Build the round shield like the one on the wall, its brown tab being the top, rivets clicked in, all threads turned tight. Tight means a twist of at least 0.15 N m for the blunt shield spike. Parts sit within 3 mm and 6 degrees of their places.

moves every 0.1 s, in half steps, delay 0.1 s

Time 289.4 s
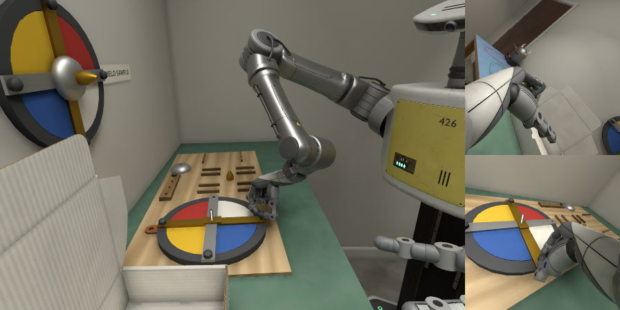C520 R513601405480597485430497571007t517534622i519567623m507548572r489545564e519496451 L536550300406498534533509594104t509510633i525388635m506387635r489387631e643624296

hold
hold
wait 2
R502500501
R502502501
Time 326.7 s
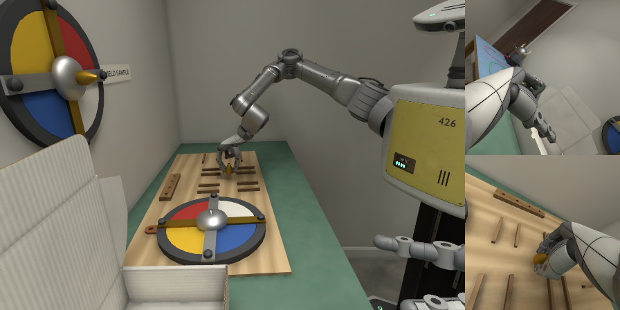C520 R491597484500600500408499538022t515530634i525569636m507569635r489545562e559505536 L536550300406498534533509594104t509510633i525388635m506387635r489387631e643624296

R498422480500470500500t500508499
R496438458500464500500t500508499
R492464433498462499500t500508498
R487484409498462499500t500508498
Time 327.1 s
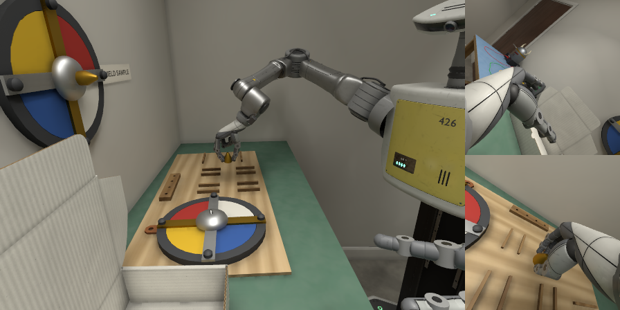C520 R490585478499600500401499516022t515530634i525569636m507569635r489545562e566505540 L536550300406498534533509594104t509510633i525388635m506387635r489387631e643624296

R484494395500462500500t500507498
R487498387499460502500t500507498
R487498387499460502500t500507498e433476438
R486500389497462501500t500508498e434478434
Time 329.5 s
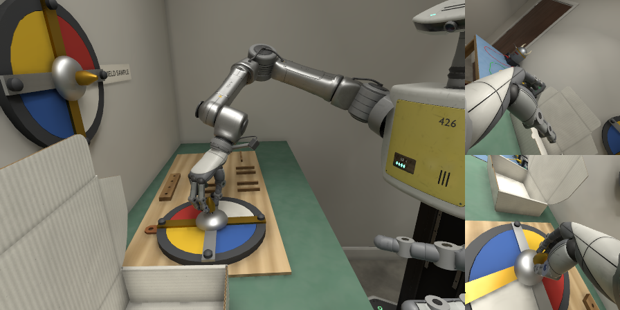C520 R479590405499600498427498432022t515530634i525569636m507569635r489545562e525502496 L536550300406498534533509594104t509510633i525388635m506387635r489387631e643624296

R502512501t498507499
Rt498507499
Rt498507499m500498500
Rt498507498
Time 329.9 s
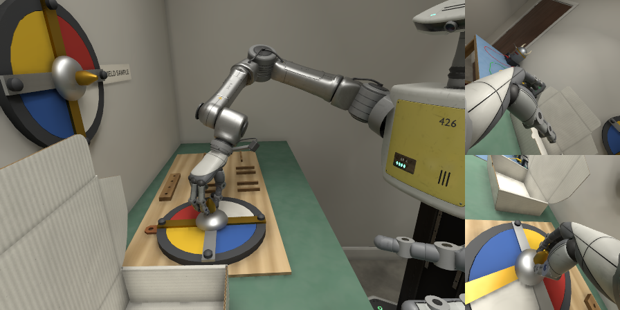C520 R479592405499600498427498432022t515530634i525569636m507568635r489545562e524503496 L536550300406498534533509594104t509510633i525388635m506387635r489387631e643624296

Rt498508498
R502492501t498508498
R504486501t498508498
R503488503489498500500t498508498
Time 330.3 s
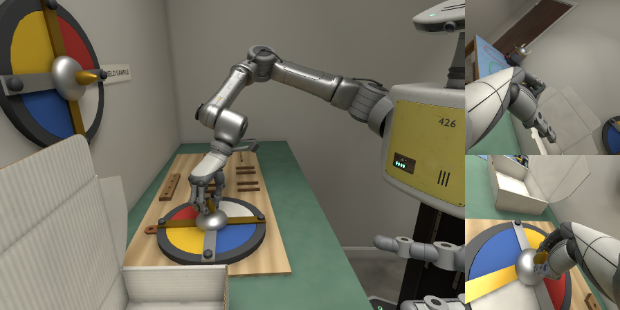C520 R479592405499600498427498432022t515530634i525569636m507568636r489545562e524503496 L536550300406498534533509594104t509510633i525388635m506387635r489387631e643624296

R501494504477498498500t498508498
R501498509469500498500t498508498
R501500509471500498500t498508498
R502500505482500498500t498508498
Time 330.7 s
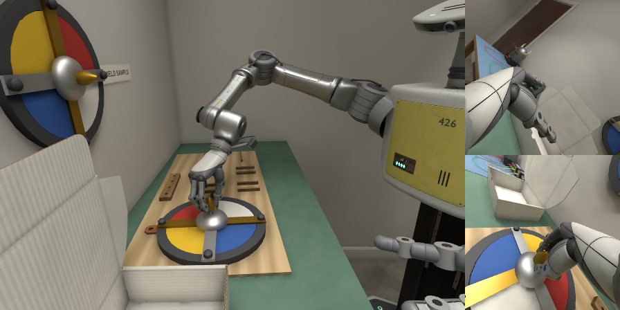C520 R479591405500599483427488433022t515530634i525569636m507568636r489545562e526507502 L536550300406498534533509594104t509510633i525388635m506387635r489387631e643624296

Rt498508498
Rt498508498
Rt498508498
R504498501t498508498
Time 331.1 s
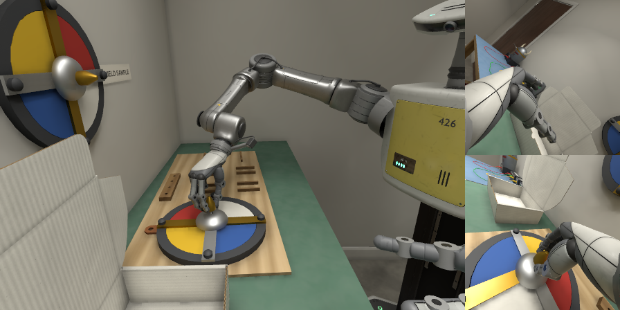C520 R478591405501598478427486433022t515530634i525569636m507568636r489545562e527510506 L536550300406498534533509594104t509510633i525388635m506387635r489387631e643624296

Rt498508498
R504500501t498508498
Rt498508498
Rt497507498
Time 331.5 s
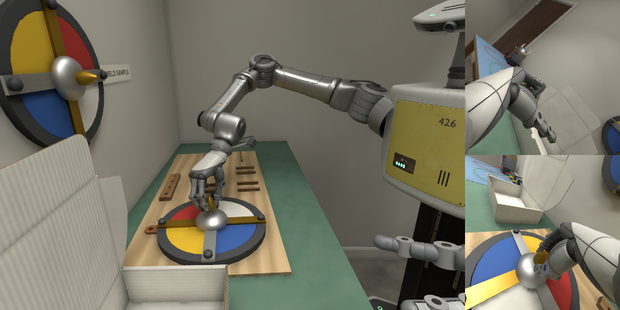C520 R479591405501597478427486433022t515530634i525569636m507568636r489545562e527510506 L536550300406498534533509594104t509510633i525388635m506387635r489387631e643624296

Rt497507498
Rt497507498
Rt497508498
R504500501t497508498
R504502501t497508498
R502504501t497508498
R502504501t497507498
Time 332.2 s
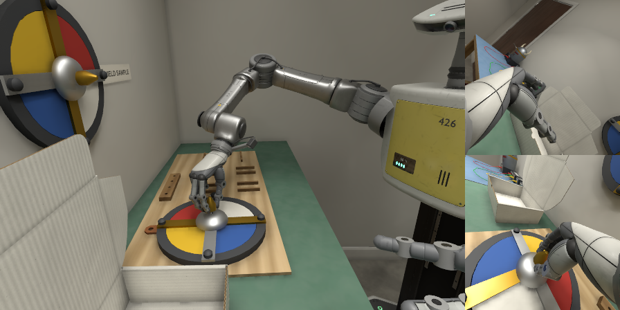C520 R479591405501597478427486433022t515530634i525569636m507568636r489545562e527510506 L536550300406498534533509594104t509510633i525388635m506387635r489387631e643624296

Rt497507498
Rt497507498
Rt497507499
Rt497507499
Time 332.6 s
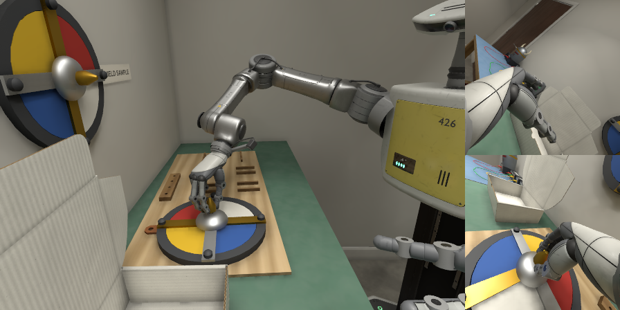C520 R479592405501597478427486433022t515530634i525569636m507568636r489545562e527510506 L536550300406498534533509594104t509510633i525388635m506387635r489387631e643624296

Rt497508498
R503502499t497508498
R503504499t497508498
R503506499t497507498
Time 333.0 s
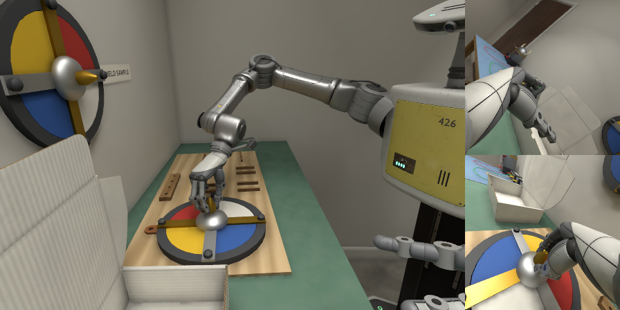C520 R479592405501597478427486433022t515530634i525569636m507568636r489545562e527510506 L536550300406498534533509594104t509510633i525388635m506387635r489387631e643624296

R503506499t497507498
Rt497508498
Rt497507499
Rt497507499
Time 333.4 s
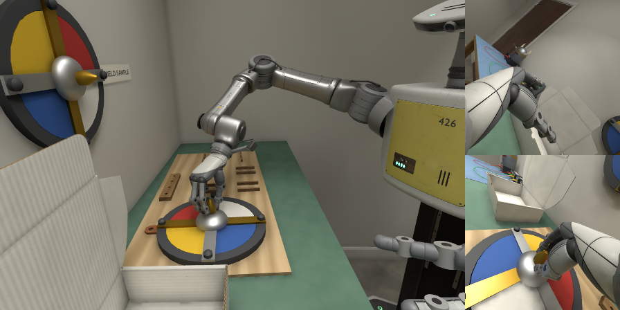C520 R479593405501598478427486433022t515530634i525569636m507568636r489545562e526510505 L536550300406498534533509594104t509510633i525388635m506387635r489387631e643624296

Rt497507499
Rt498505499i500497499
R503500499t499502500i500499500m500499500
Rt500499500i500501500m500501500
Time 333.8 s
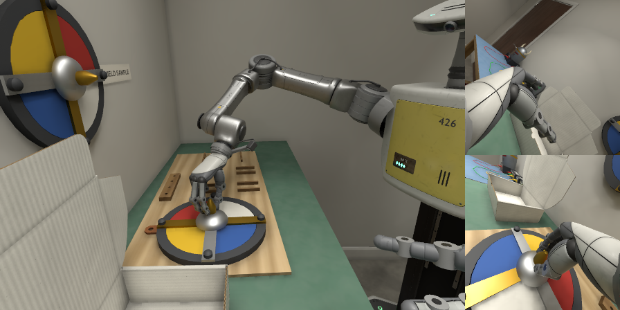C520 R479593405501598478427486433022t515530634i525569636m507568636r489545562e526510505 L536550300406498534533509594104t509510633i525388635m506387635r489387631e643624296

R504498499
Rt500499500i500501500m500501500
R503498497512500502500t500499500i500501500m500502500
R502496494525500502500t500497500i500503500m500504500
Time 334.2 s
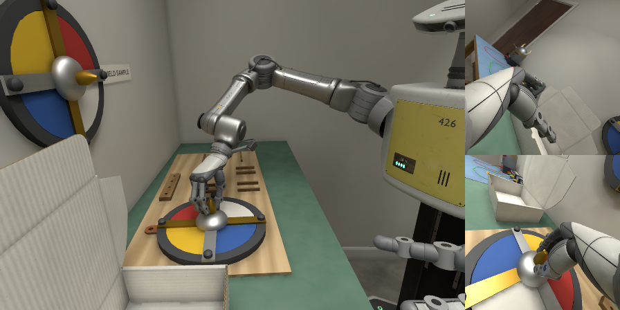C520 R479593405501598478427486433025t515529635i526570636m507569636r489545562e526510506 L536550300406498534533509594104t509510633i525388635m506387635r489387631e643624296

R501494492531500502500t499493500i500507500m500509500r500499503e484464443
R501494492529500502500i500508500m500509500r500499505
R501494496521500501500m500506500r500499506
Rt500499500r500499505
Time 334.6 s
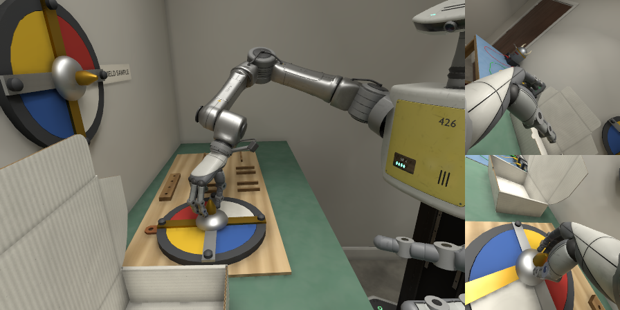C520 R479593404500600496427498432038t514523634i526577636m507578636r489544565e524504497 L536550300406498533533509594104t509510633i525388635m506387635r489387631e643624296

Rr500499504
hold
Rt501504500i500497500m500497500r500500502
Rt501507500i500494500m500494500
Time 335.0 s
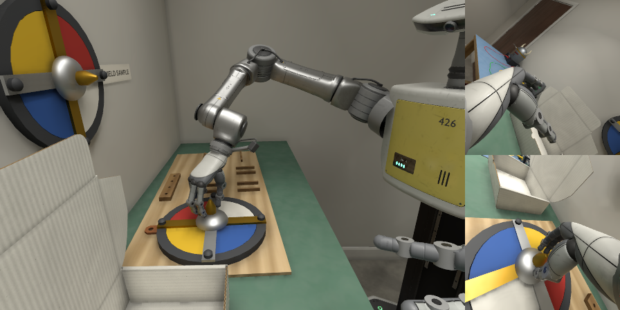C520 R479592405500600500427500432041t514522634i526579636m507580636r490543571e524503495 L536550300406498534533509594104t509510633i525388635m506387635r489387631e643624296

Rt502510500i500491500m500491500
Rt502511500i500489500m500490500
Rt500500499i500494500m500494500
Rt500499499i500494499m500494499
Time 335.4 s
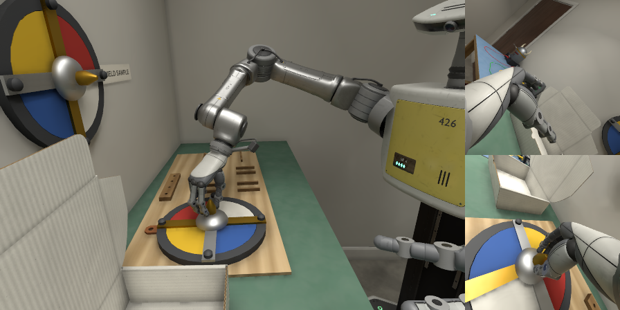C520 R479592405500600501427500432025t515529635i526570636m507571636r489543572e524503495 L536550300406498534533509594104t509510633i525388635m506387635r489387631e643624296

R501500498t501506499i499497499m500498499r500500499
Rt501512498i499496498m500498498r500500497
Ri499497499m500499499
Rt501511498r500500497
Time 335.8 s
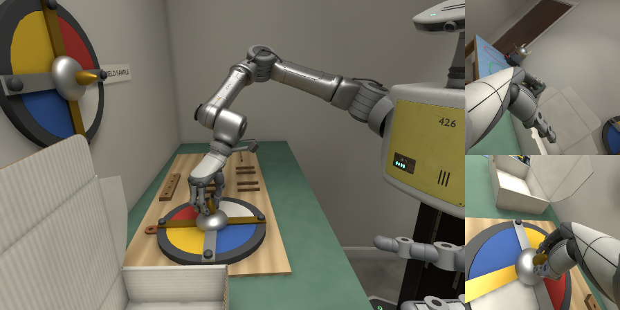C520 R479592405500600501427500432022t515529635i525567636m507567635r489543570e524503495 L536550300406498534533509594104t509510633i525388635m506387635r489387631e643624296

Rt501510498r500500497
Rt501510498r500500497
Rt501510498r500500497
R502498501500504500500
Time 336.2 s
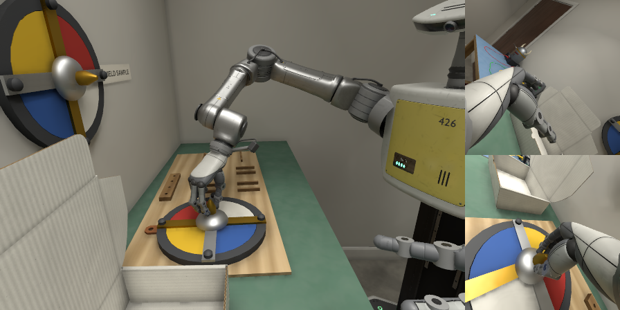C520 R479592405500600501427500432022t515530635i525568636m507568635r490544566e524503495 L536550300406498534533509594104t509510633i525388635m506387635r489387631e643624296

R502498501500522500500t501510498r500501497
R502500501500546500500
R503500499499578502500e488480445
R501498498501602503500t501509498i500495499r499501499
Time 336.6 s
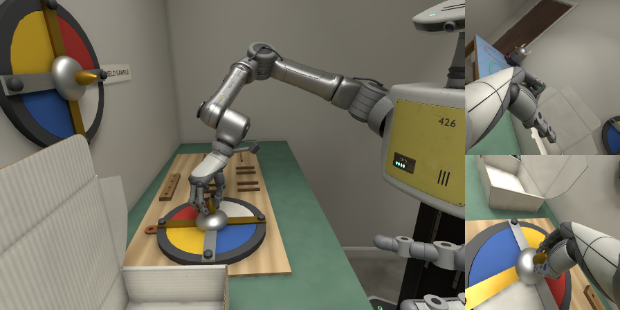C520 R479593405501600500417501444022t515530635i526568636m507568635r489544563e523500492 L536550300406498533533509594104t509510633i525388635m506387635r489387631e643624296

R500498500501612503500
R501498498501614503500e476496392
R500498500501616503500
R502498501502616501500
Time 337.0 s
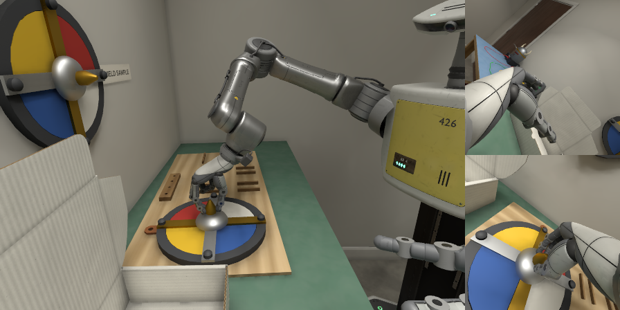C520 R479593405501600499401501515022t515530635i526568636m507568635r489545562e520498475 L536550300406498533533509594104t509510633i525388635m506387635r489387631e643624296

R502498501502616501500e484524401
R504498501502614501500
R504498501502614501500
R503498503500614500500
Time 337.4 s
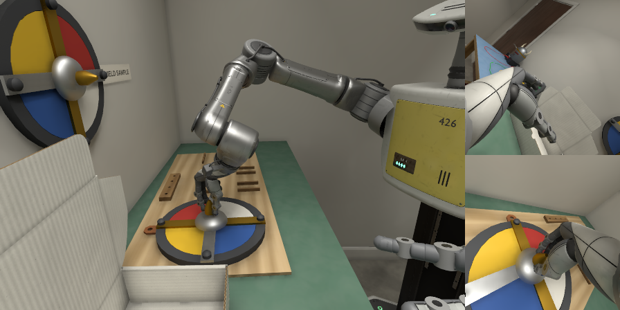C520 R479593405500600499443500582022t515530635i526568636m507568635r489545562e516502457 L536550300406498533533509594104t509510633i525388635m506387635r489387631e643624296

R503498503500614500500
R503498503500612500500e490552463
R503500503500612500500
R503500503500612500500
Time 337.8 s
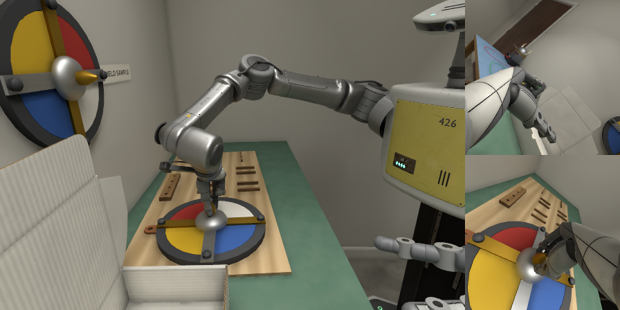C520 R479593405499600500521500598021t515530635i527569636m507568635r489545562e514512447 L536550300406498533533509594104t509510633i525388635m506387635r489387631e643624296

R503498503498612499500e487552506
R503498503498612499500
R503500503499614502500
R503500503499612502500
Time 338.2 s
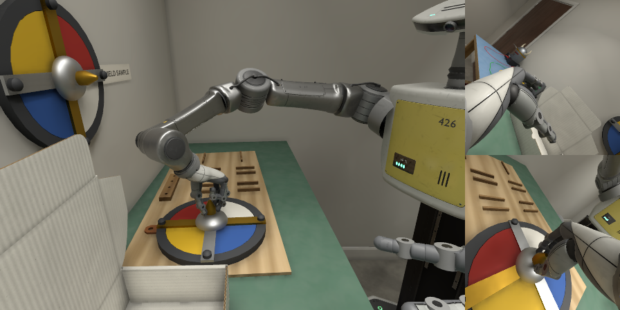C520 R479593404500600500585500552021t515530635i527569636m507568635r489545562e511522449 L536550300406498534533509594104t509510633i525388635m506387635r489387631e643624296

R501498503497612501500
R501500503497614501500
R503500503497614501500e509496607
R503498503497614501500
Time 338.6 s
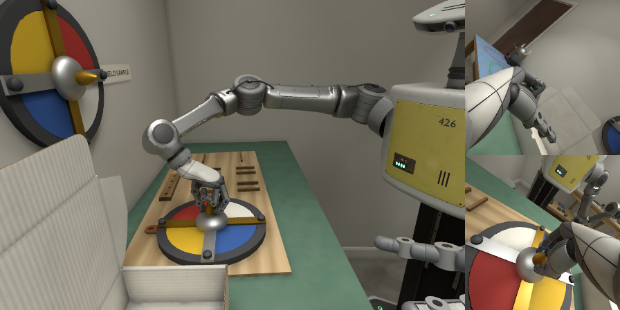C520 R479593404499600501597501475021t515530635i527568636m507568635r489545562e511526466 L536550300406498534533509594104t509510633i525388635m506387635r489387631e643624296

R503498503497614501500
R503500503497614501500i498494498
R504500501497612503500e537462589
R504498501497608503500
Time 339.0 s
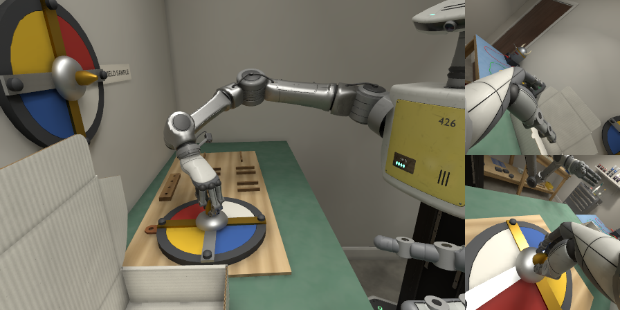C520 R479593404501600502548501412021t515530635i526568636m507568635r489545562e516521488 L536550300406498534533509594104t509510633i525388635m506387635r489387631e644624296

R504498501497590503500
R504498501497566503500
R504498501499536504500
hold
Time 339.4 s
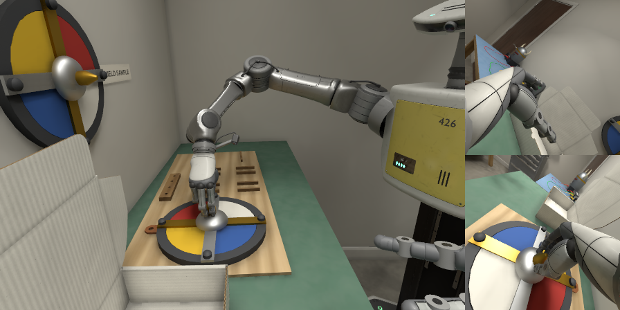C520 R479593405501600500485501401021t515530635i526568636m507568635r489545562e522511497 L536550300406498534533509594104t509510633i525388635m506387635r489387631e643624296

R503498499499502502500
hold
hold
Rt501507499i499496499m500499500
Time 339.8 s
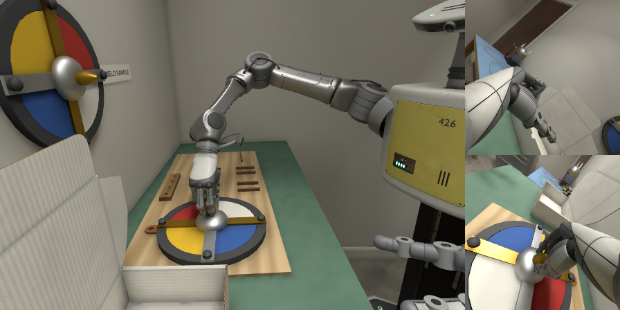C520 R479593405500600500479500402021t515530635i526568636m507568635r489545562e523509497 L536550300406498534533509594104t509510633i525388635m506387635r489387631e643624296

Rt500502500i500499500
Rt500499500i500501500m500501500
hold
Ri500501500m500501500
Rt500499500i500501500m500502500
Rt500497500i500503500m500504500
Rt499494499i500507500m500507500r500499503
Rt499493499i500509500m500508500r500499505
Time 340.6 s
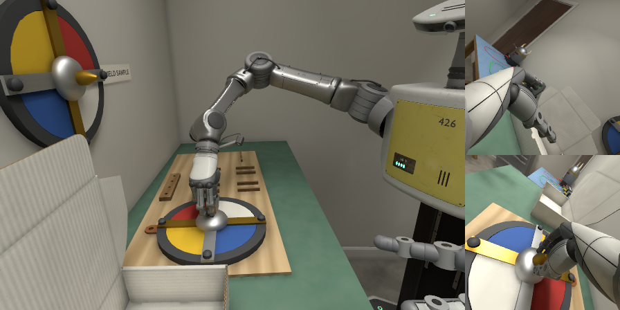C520 R479593404500600500479500402027t515527635i526571636m507571635r489545562e523509497 L536550300406498534533509594104t509510633i525388635m506387635r489387631e643624296

Rt499496500m500506500r501499506
Rt500499500r501499505
Rr500499504
R502498501500496500500
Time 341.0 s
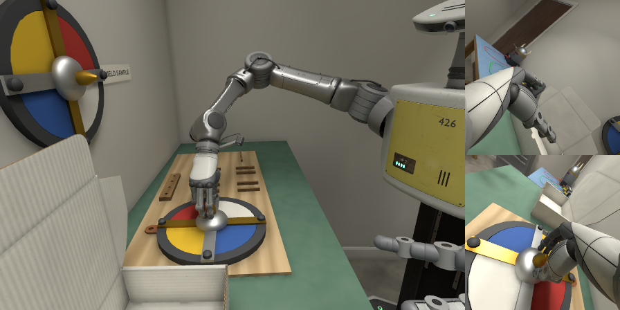C520 R479593404500600500479500402041t514521634i526579636m507579635r489544568e523509497 L536550300406498534533509594104t509510633i525388635m506387635r489387631e643624296

R502498501500478500500
R502500501500454500500r500500501
R502502501501424498500
R502500501501400498500
